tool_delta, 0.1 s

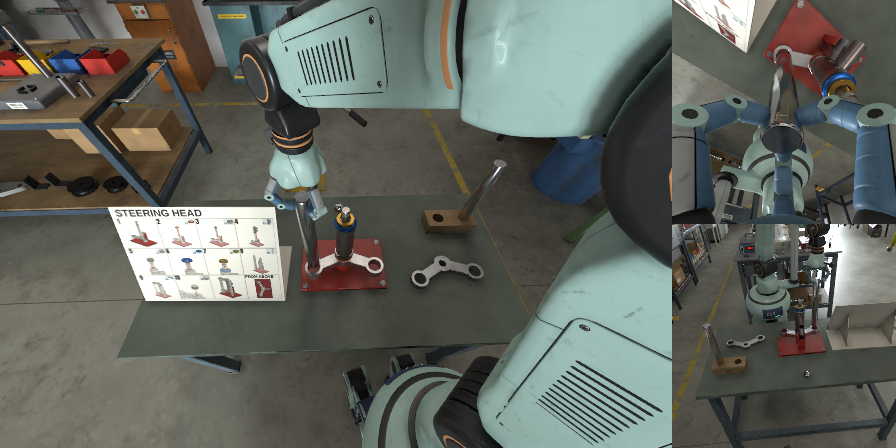R -63 377 318, 0 100 0, 99 0 13, 28, tips 0 -24 133, 19 10 132, -18 10 132. Base. Camera 734, 0 81 59, 100 0 0

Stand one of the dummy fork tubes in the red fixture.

R500500498500500500485t500521485i476487479m519482481 B500500500
